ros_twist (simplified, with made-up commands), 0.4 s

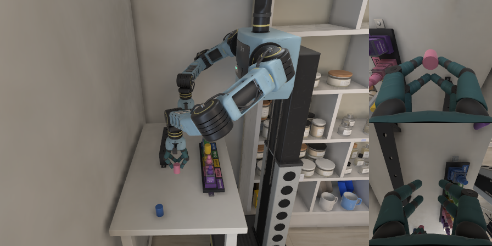R 343 -150 163, 0 1 -100, -100 2 0, 30, tips 18 -23 131, 19 23 131, -19 23 131, -19 -23 131. L 399 113 104, 1 0 -100, 100 -5 1, 24, tips 19 20 130, 19 -20 131, -19 -6 126, -19 8 126. Base. Camera 373 977 741, -1 -89 -46, -100 4 -4

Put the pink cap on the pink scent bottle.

right_twist: {linear: {x: 0.000, y: 0.000, z: 0.000}, angular: {x: 0.00, y: 0.00, z: 0.00}}
right_gripper: {position: 0.030}
right_thumb: {thumb_x: 0.000, thumb_y: 0.000, thumb_z: 0.000}
right_index: {index_x: 0.000, index_y: 0.000, index_z: 0.000}
right_middle: {middle_x: 0.000, middle_y: 0.000, middle_z: 0.000}
right_ring: {ring_x: 0.000, ring_y: 0.000, ring_z: 0.000}
left_twist: {linear: {x: -0.196, y: -0.074, z: 0.090}, angular: {x: 0.00, y: 0.00, z: 0.00}}
left_gripper: {position: 0.009}
left_thumb: {thumb_x: 0.000, thumb_y: 0.000, thumb_z: 0.000}
left_index: {index_x: 0.000, index_y: 0.000, index_z: 0.000}
left_middle: {middle_x: 0.000, middle_y: 0.000, middle_z: 0.000}
left_ring: {ring_x: 0.000, ring_y: 0.000, ring_z: 0.000}
cmd_vel: {linear: {x: 0.000, y: 0.000}, angular: {z: 0.000}}
